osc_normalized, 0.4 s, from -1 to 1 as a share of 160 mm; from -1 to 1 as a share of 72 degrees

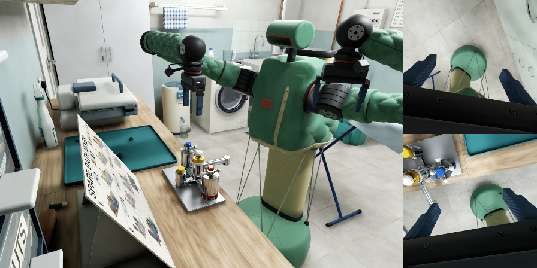R 633 -56 1089, 1 0 -100, -30 -96 0, 110. L 416 361 1157, -1 0 -100, 50 -86 0, 110. Base. Camera 1227 622 1384, -63 -66 -41, -73 68 2

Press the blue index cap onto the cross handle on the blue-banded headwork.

[-0.012, -0.011, 0.003, 0.000, 0.000, 0.000, -0.99, 0.001, 0.002, -0.001, 0.000, 0.000, 0.000, -1.00, 0.000, 0.000, 0.000]
